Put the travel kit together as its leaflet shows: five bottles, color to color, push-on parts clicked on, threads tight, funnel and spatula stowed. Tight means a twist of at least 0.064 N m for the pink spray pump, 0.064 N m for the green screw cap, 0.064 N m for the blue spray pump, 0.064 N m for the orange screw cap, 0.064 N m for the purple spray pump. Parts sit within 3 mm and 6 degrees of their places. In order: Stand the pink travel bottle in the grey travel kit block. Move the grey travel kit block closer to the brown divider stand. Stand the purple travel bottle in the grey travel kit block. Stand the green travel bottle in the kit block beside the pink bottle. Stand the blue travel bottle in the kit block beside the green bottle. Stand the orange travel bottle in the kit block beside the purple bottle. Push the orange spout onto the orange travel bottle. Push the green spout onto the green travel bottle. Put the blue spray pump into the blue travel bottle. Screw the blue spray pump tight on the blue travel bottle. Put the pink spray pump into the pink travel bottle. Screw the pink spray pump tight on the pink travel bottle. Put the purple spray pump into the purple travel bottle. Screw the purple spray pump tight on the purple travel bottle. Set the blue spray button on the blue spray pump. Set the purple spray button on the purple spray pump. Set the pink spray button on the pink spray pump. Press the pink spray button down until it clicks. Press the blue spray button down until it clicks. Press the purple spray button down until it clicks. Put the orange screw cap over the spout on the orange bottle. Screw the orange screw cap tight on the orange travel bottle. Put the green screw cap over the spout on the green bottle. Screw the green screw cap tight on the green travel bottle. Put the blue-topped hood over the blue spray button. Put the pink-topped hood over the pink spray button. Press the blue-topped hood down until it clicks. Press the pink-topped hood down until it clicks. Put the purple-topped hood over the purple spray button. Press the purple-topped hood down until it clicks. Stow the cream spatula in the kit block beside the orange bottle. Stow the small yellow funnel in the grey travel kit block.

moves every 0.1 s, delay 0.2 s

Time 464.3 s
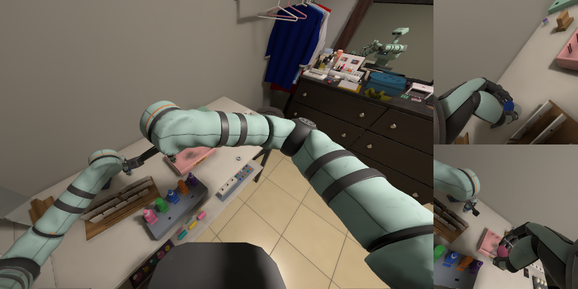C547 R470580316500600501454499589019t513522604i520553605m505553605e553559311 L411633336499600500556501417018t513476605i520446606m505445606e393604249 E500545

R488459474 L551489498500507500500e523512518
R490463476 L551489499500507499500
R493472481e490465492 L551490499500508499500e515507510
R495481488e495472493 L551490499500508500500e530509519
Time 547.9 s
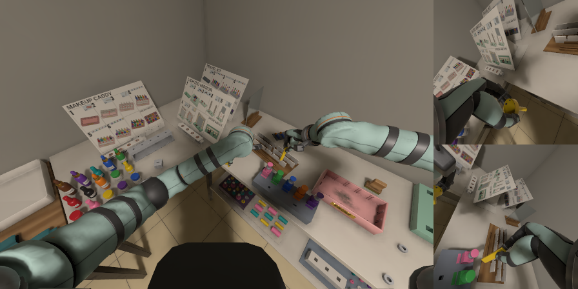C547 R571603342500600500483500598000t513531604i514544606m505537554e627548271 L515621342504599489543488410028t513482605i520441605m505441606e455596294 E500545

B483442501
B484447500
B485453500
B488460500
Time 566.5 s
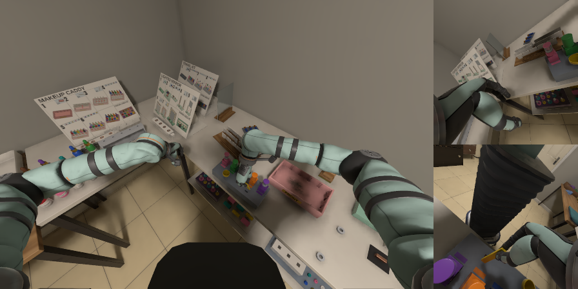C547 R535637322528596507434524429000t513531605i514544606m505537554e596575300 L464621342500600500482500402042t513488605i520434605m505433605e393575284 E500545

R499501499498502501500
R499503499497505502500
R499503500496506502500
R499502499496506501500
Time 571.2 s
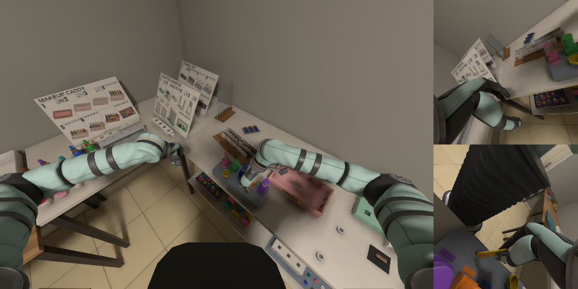C547 R534638322501597524425516436000t513531605i514544606m505537554e609582287 L464621342500600500482500402042t513488605i520434605m505433605e393575284 E500545

R498503499
R498503499
R498503499
R499502499
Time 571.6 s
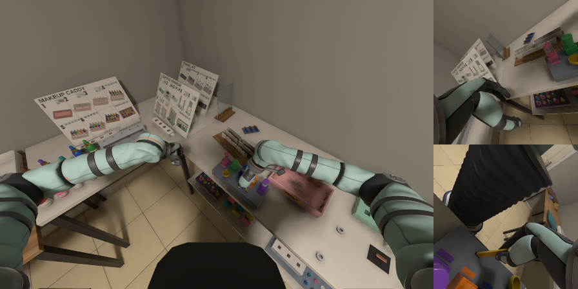C547 R533640322501597523425516435000t513531605i514544606m505537554e607583288 L464621342500600500482500402042t513488605i520434605m505433605e393575284 E500545

R501501499
hold
hold
hold
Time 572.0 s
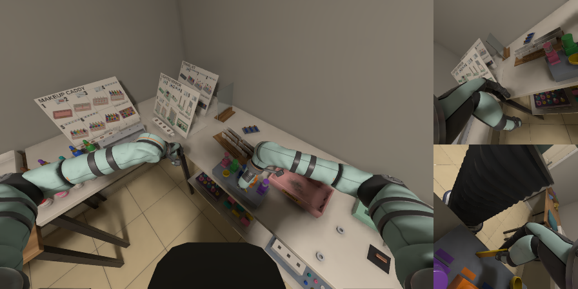C547 R533641322501597523425516435000t513531605i514544606m505537554e607584288 L464621342500600500482500402042t513488605i520434605m505433605e393575284 E500545

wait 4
R503499499499500505500
R507498500499500510500
R508498500499499512500
R508499500499499512500
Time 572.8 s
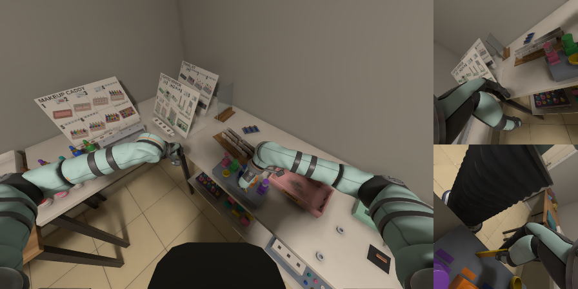C547 R533641322498597523425514435000t513531605i514544606m505537554e608585287 L464621342500600500482500402042t513488605i520434605m505433605e393575284 E500545

R508499500499499511500
R508499500499499511500
R506501500499499510500
R505503499499500507500
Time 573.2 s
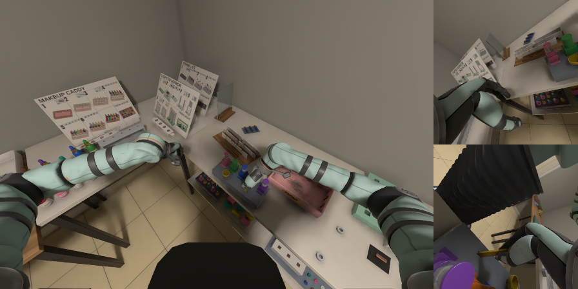C547 R536641322480596521425499434000t513531605i514544606m505537554e611587281 L463621342500600500482500402042t513488605i520434605m505433605e393575284 E500545

R503507499
R500509499500500501500
R499510499
R500509499
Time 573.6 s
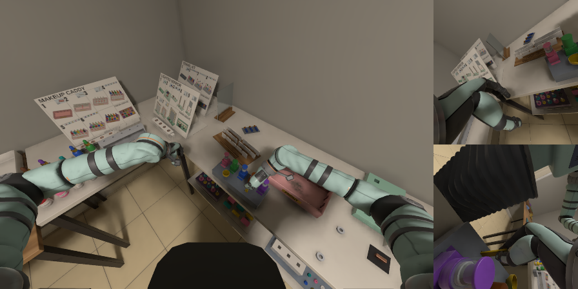C547 R538643322470593519426490434000t513531605i514544606m505537554e612590277 L463621342500600500482500402042t513488605i520434605m505433605e393575284 E500545

R500504499
hold
hold
R500499499
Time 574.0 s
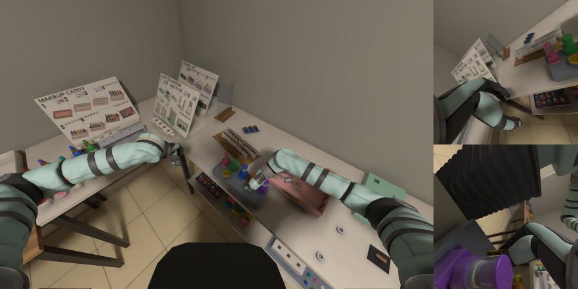C547 R538647322470593519426489434000t513531605i514544606m505537554e611592277 L464621342500600500482500402042t513488605i520434605m505433605e393575284 E500545

hold
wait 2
Rt501504499i501497499
Rt500499500i500501500
hold
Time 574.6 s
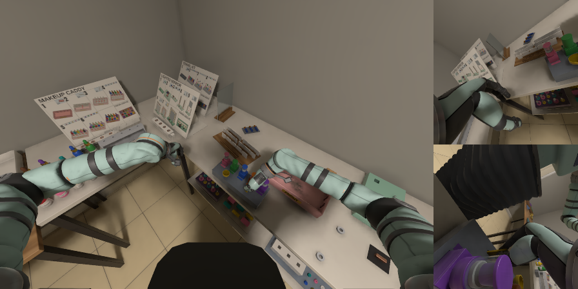C547 R538647322470593519426490434000t513531605i514544606m505537554e611592277 L464621342500600500482500402042t513488605i520434605m505433605e393575284 E500545

Rt500498500i500501500
Rt500498500i499502500
Rt500497500i499503500
Rt500492500i499510500m500499502
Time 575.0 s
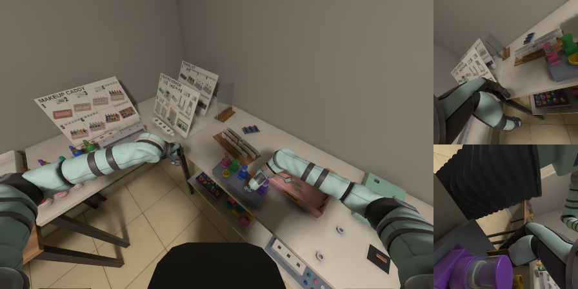C547 R538647322470593519426490434000t513529605i514546606m505537554e611592277 L464621342500600500482500402042t513488605i520434605m505433605e393575284 E500545

Ri499510500m500499504
Rt500496500m500500504
Ri500503500m500500503
Rt500501500m500501503
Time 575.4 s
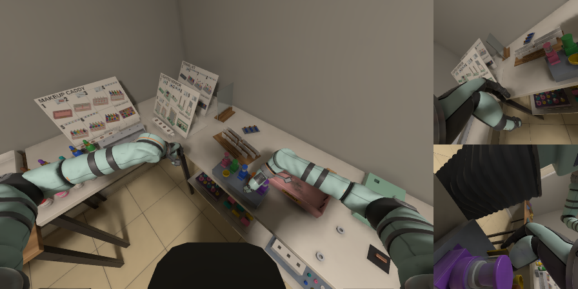C547 R538647322470593519426490434011t513522605i513555606m505537558e611592277 L464621342500600500482500402042t513488605i520434605m505433605e393575284 E500545

Rm500500502
Rm500500502
hold
Rm500500502
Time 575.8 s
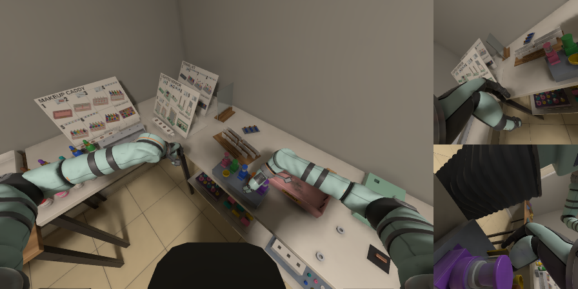C547 R538647322470593519426490434011t513523605i513556606m505537560e611592277 L464621342500600500482500402042t513488605i520434605m505433605e393575284 E500545

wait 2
R500489499
R500478499
R501469499500501500500
R500465500499503500500t500498500i500501500
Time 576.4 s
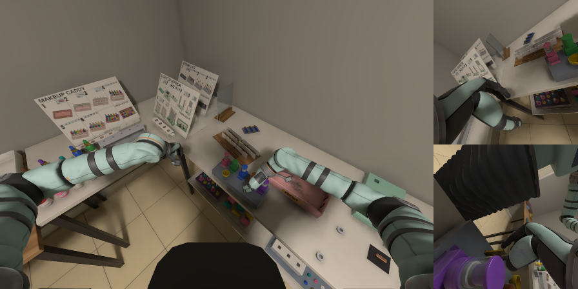C547 R538643322470593520426490434011t513523605i513556606m505537562e613590277 L464621342500600500482500402042t513488605i520434605m505433605e393575284 E500545

R500472502498509499500t500493500i500507500
R501483504497515499500t500487500i500513500
R501490505497517499500t500487500i500513500
R501495505498518499500
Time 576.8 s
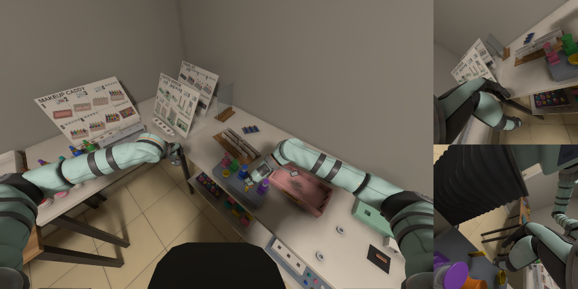C547 R538632323473594521419489442016t513519605i513559606m505537562e616585278 L464621342500600500482500402042t513488605i520434605m505433605e393575284 E500545

R501496505498518499500
R501495505497518499500
R501495505497518498500
R501495505497518498500
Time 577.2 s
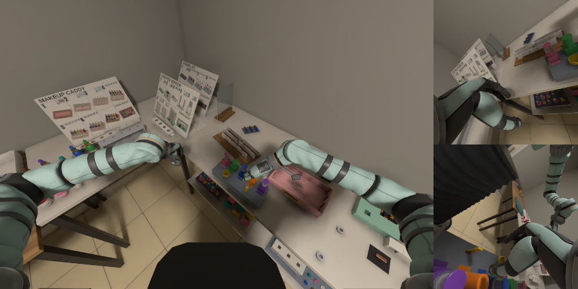C547 R539630326482596523405489471032t513508605i513570606m505537562e619583275 L463621342500600500482500402042t513488605i520434605m505433605e393575284 E500545

R501495505497518499500
R501495505498518499500
R501495504498518498500
R501495505497518498500
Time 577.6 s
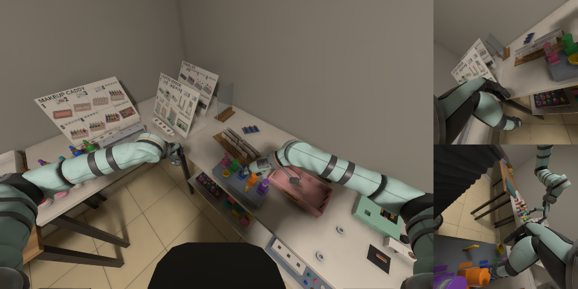C547 R540628329490597522401491495033t513508605i513570606m505537562e621581275 L464621342500600500482500402042t513488605i520434605m505433605e393575284 E500545

R501495505497518499500
R500495505497518499500
R501495506497518500500
R501495505498518501500
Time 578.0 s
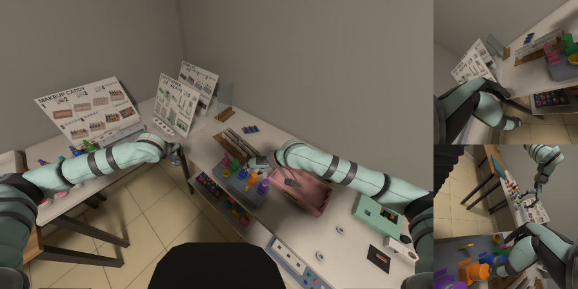C547 R541627331498598520403494523033t513508605i513570606m505537562e622579275 L464621342500600500482500402042t513488605i520434605m505433605e393575284 E500545

R501495505498518501500
R501495505497518501500
R501495505497518502500
R502496505497518502500
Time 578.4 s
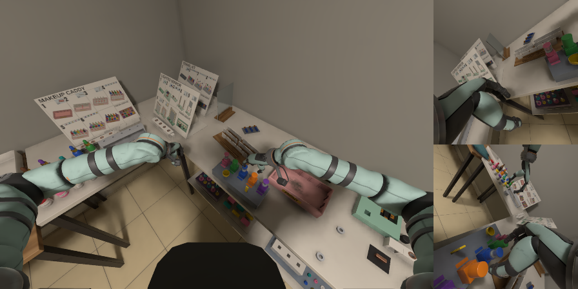C547 R541625334502599515413494549033t513508605i513570606m505537562e621580275 L464621342500600500482500402042t513488605i520434605m505433605e393575284 E500545

R502496505497519502500
R502495505498519502500
R501495505498518501500
R501495505497518501500
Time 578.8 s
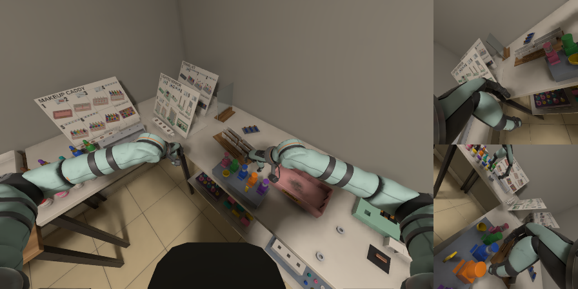C547 R542624337503599510431495572033t513508605i513570606m505537562e619583276 L464621342500600500482500402042t513488605i520434605m505433605e393575284 E500545

R502495506497518502500
R502495506498518502500
R501495505498518502500
R501495505498517501500
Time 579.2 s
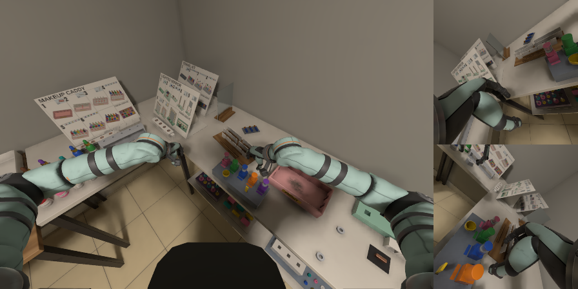C547 R543622340502600505454497589033t513508605i513570606m505537562e616585278 L464621342500600500482500402042t513488605i520434605m505433605e393575284 E500545

R502495505498516501500
R501496503498514501500
R501497501499508501500
hold
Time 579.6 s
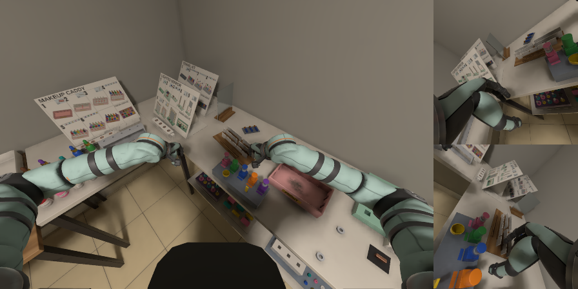C547 R543621342500600501478499598033t513508605i513570606m505537562e613587281 L464621342500600500482500402042t513488605i520434605m505433605e393575284 E500545

R500499499
hold
hold
hold
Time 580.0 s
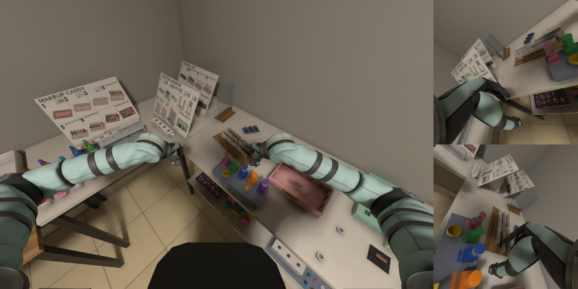C547 R543620342500600500482500598033t513508605i513570606m505537562e611587281 L464621342500600500482500402042t513488605i520434605m505433605e393575284 E500545

hold
hold
hold
hold
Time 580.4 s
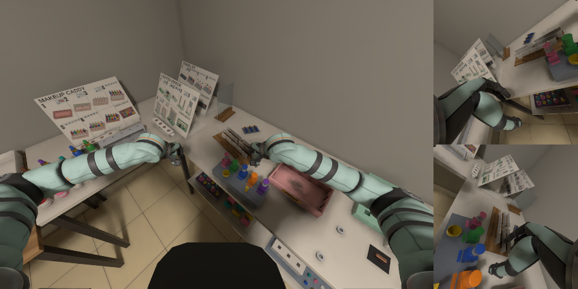C547 R543621342500600500482500598033t513508605i513570606m505537562e612587281 L464621342500600500482500402042t513488605i520434605m505433605e393575284 E500545

hold
hold
hold
hold
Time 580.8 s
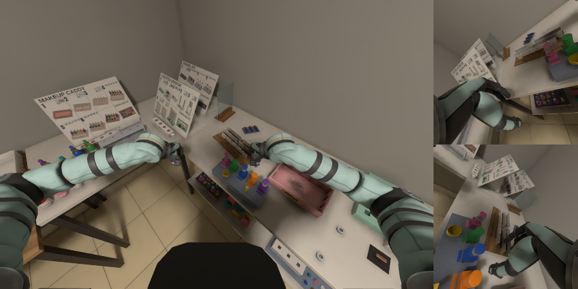C547 R543621342500600500482500598033t513508605i513570606m505537562e612587281 L464621342500600500482500402042t513488605i520434605m505433605e393575284 E500545

done
